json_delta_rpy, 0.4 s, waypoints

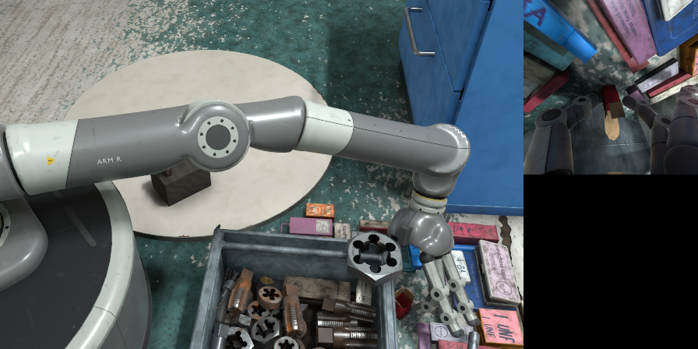R 645 -401 39, -41 -28 -87, 13 -96 25, 41, tips 0 -33 176, 30 118 163, 0 31 178, -30 118 163. Camera 102 -667 929, 43 55 -72, 78 -62 0

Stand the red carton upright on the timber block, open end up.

{"arm": {"position": {"x": -1.6, "y": -1.6, "z": 0.9}, "grip": 0.16, "thumb": {"thumb_x": 0.0, "thumb_y": 6.0, "thumb_z": 0.0}, "index": {"index_x": 0.0, "index_y": 5.6, "index_z": -5.4}, "middle": {"middle_x": 0.0, "middle_y": -7.1, "middle_z": 0.0}, "ring": {"ring_x": 0.0, "ring_y": 5.6, "ring_z": -5.4}}}
